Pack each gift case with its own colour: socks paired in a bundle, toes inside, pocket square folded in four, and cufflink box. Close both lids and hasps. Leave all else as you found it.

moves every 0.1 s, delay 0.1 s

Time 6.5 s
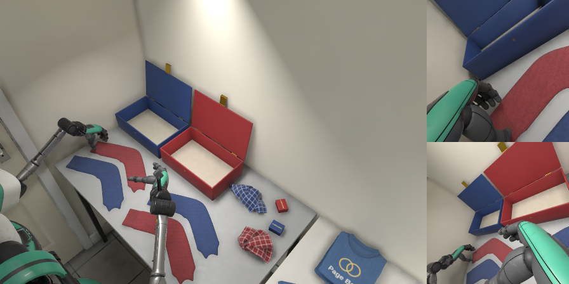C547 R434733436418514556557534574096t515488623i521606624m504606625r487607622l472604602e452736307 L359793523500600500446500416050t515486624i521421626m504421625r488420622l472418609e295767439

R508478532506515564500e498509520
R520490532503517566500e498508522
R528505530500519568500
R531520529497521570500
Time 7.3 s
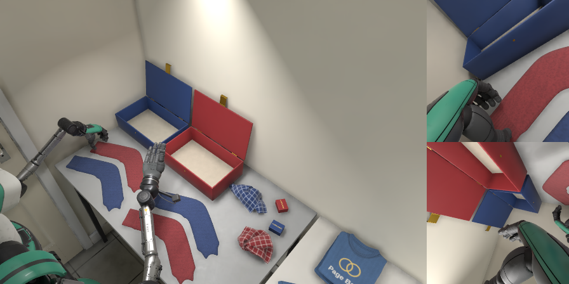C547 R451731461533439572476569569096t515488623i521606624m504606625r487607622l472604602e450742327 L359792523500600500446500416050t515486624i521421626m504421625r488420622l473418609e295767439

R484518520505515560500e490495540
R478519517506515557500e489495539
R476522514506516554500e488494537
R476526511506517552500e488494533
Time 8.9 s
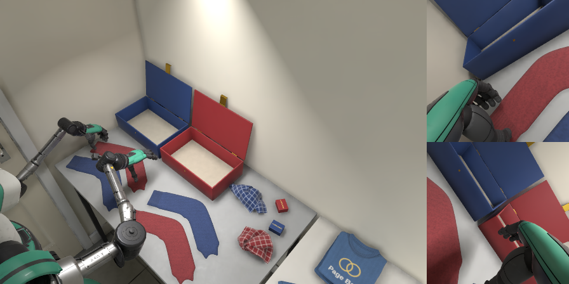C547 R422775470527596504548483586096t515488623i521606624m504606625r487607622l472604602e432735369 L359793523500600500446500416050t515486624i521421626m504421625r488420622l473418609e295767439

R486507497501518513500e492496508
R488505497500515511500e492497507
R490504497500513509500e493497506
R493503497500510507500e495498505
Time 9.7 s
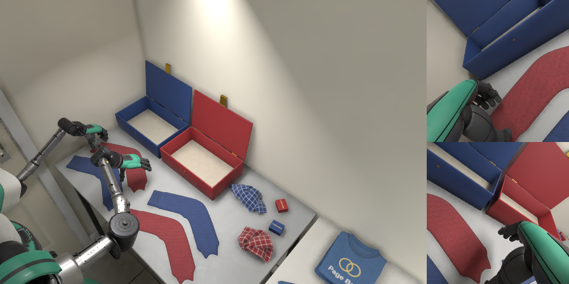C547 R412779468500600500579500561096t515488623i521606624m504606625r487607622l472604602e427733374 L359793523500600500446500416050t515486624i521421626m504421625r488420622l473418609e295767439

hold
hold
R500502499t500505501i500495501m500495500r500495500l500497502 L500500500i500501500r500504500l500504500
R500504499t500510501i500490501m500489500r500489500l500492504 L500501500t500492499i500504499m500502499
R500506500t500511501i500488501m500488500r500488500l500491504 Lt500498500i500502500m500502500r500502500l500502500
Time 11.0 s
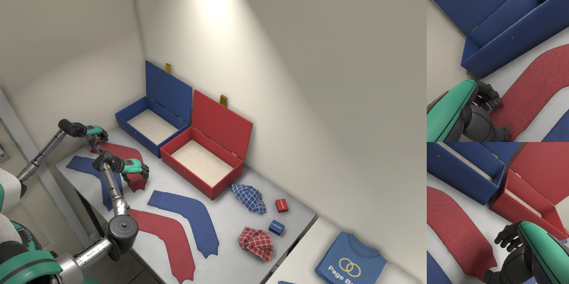C547 R412787468500600500580500560049t515516624i521580625m504581625r488579622l473581609e425737373 L359795523500600500446500416042t515482625i521425625m504424625r488424622l473422609e295768438

R500512500500499500500t500502500i500498500m500499500 L500503500
R500511500t500515498i500493499m500498500
R500511499t500502500i500498500m500499500 L500502499
R499510500t499495501i500502500 L500502499
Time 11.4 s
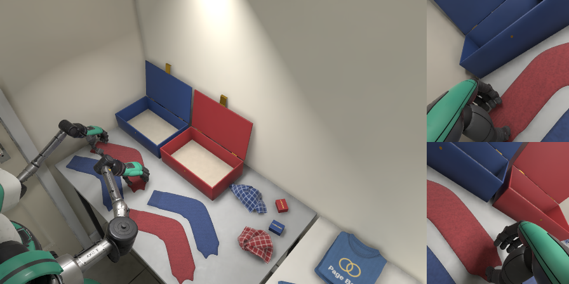C547 R412792468500600500579500561037t516523624i521573625m504577625r488576622l473578609e424739373 L359796523500600500446500416042t515482625i521425625m504424625r488424622l473422609e295768438

R500509500 L500502500
R500506500 L500502500
R500505499
hold
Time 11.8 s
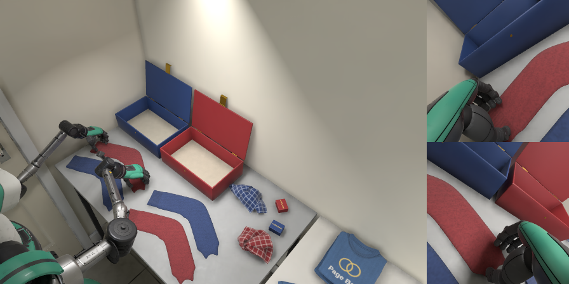C547 R412796468500600500579500561041t515519625i521575625m504576625r488576622l473578609e423741373 L359796523500600500446500416042t515482625i521425625m504424625r488424622l473422609e295768438

R500501500
hold
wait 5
R499499500
hold
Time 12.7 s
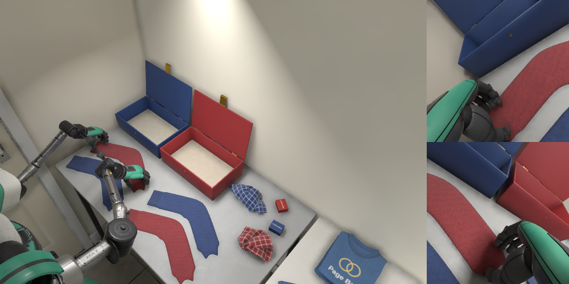C547 R412797468500600500579500561042t515519625i521575625m504576625r488576622l473578609e423741373 L359797523500600500446500416042t515482625i521425625m504424625r488424622l473422609e295768438

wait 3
R500501500 L500501500
hold
R500501499
R500501499 L500501500
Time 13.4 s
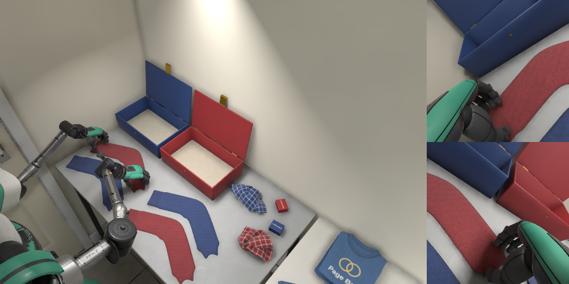C547 R412797468500600500579500561042t515519625i521575625m504576625r488576622l473578609e423741373 L359797523500600500446500416042t515482625i521425625m504424625r488424622l473422609e295768438

hold
R500501500 L500502499
R500501500 L500501499501500500500
R500502500 L500501500
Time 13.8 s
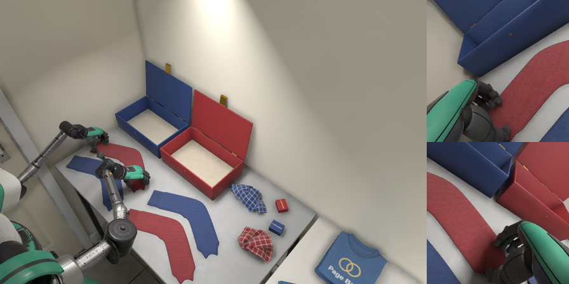C547 R412797468500600500579500561042t515519625i521575625m504576625r488576622l473578609e423741373 L359797523500600500446500416042t515482625i521425625m504424625r488424622l473422609e295768438

L500501500
hold
R500500500
hold
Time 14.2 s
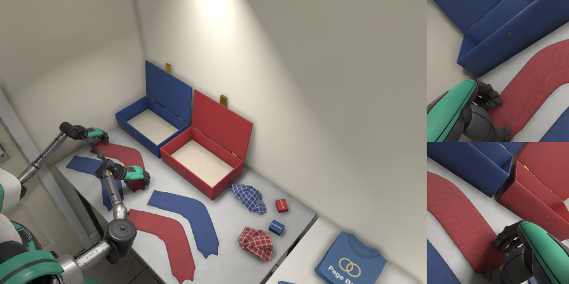C547 R412798468500600500579500561042t515519625i521575625m504576625r488576622l473578609e423741373 L359798523500600501446501416042t515482625i521425625m504424625r488424622l473422609e295768437

hold
L500500500
R500501499 L500501500
R500502499
R500502500 L500501500
R500502500 L500502500
hold
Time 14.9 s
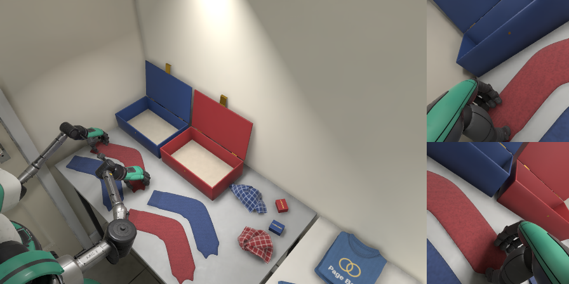C547 R412798468500600500579500561042t515519625i521575625m504575625r488576622l473578609e423742373 L359799523500600501446500416042t515482625i521425625m504424625r488424622l473422609e295769437

Rt501500500 L500502500
L500502500
hold
Rt501499500i500500501 L500502500
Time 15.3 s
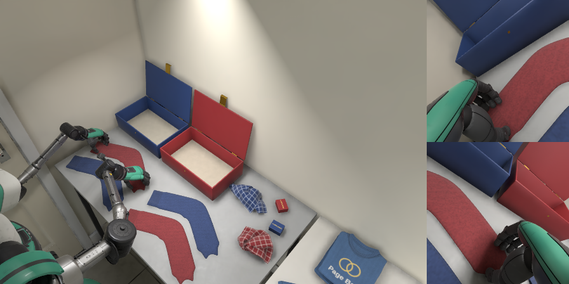C547 R412798468500600500579500561042t515519625i521575625m504575625r488576622l473578609e423742373 L359799523500600501446501416042t515482625i521425625m504424625r488424622l473422609e295769437

Lt500500499
Rm500500501
hold
Lt501500500
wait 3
Ri501500500
Rt500500499i501500499
Rm500500499
hold
Rt500502501i500498500m500497500r500497500l500498500 Lt500498501i500503500m500503500r500503500l500503500
Rt500504501i500496501m500496501r500495500l500495500 Lt500496500i500505500m500505500r500505500l500505500
Rm500496500r500495500 Lt500495500m500505500r500505500l500505500
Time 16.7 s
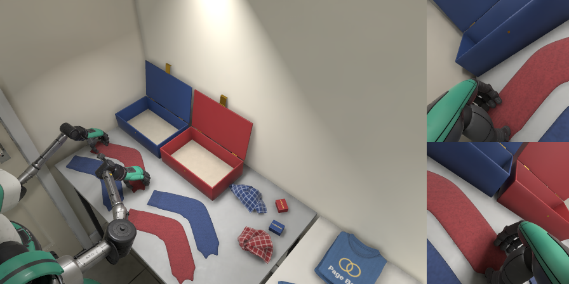C547 R412798468500600500579500561041t515518624i522575625m504575625r488575622l473578609e423742373 L359799523500600501446501416042t515482624i521425625m504425625r488425622l473423609e295769437

Rt500505500i500495500m500495500r500495500l500495500 L500502500t500495500i500505500m500505500r500505500l500505500
Rt500505500i500493500m500495500r500495500l500495500 Lt500496500i500505500m500505500r500505500l500505500
Rt500505500m500495500r500495500l500495500 Lt500496500i500505500m500505500r500505500l500505500
Rt500505500i500494500m500495500r500495500l500495500 Lt500495500i500505500m500505500r500505500l500505500
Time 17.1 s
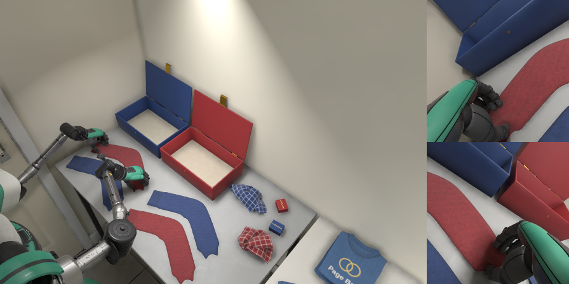C547 R412798468500600500579500561031t515523625i521569626m504569625r488569622l472571609e423742373 L359799523500600501446501416031t515478624i521431625m504432625r488432622l472430609e295769437

Rt500505500i500493500m500495500r500495500l500495500 Lt500495500i500505500m500505500r500505500l500505500
Rt500505500i500493500m500495500r500495500l500495500 Lt500495500i500505500m500505500r500505500l500505500
Rt500505500i500493500m500495500r500495500l500495500 Lt500495500i500505500m500505500r500505500l500505500
Rt500506500i500493499m500495500r500495500l500495500 Lt500494500i500506500m500505500r500505500l500505500
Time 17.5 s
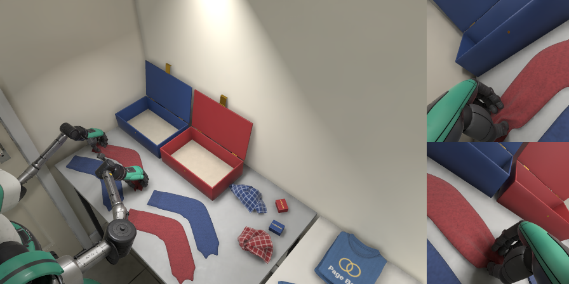C547 R412798468500600500579499561018t515529625i521562626m504563625r488562622l472565609e423742373 L359799523500600501446501416020t515473625i521437626m504438625r488438622l472436609e295769437

Rt500506500i500492499m500495500r500495500l500495500 Lt500494500i500506500m500505500r500505500l500505500
Rt500506500i499493500m500495500r500494500l500495500 Lt500494500i500506500m500505500r500505500l500505500
Rt500506500i499494500m500495500r500494500l500494500 Lt500494500i500506500m500505500r500505500l500505500
R500502500t500507500i500493499m500495500r500494500l500494500 L500502500t500494500i500506500m500506500r500505500l500505500
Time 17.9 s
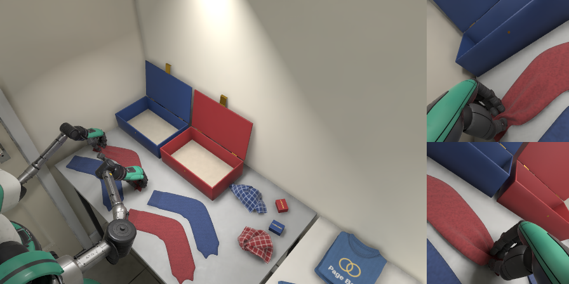C547 R412798468500600500579500561005t515535625i521554626m504556625r488556622l472558609e423742373 L359799523500600501446501416008t515467625i521444626m504444626r488444622l472442609e295769437

Rt500507499i500494498m500495500r500494500l501494500 Lt500493500i500507499m500506500r500506500l500505500
Rt500509499m500495500l501495500 Lt500492499i500507498m500507499r500506500l500505500
Rt500504498i499498499 Lt501489497m500504498
Rt502517494i499492497m500496498 L500502500t502476491i499512495m500507496
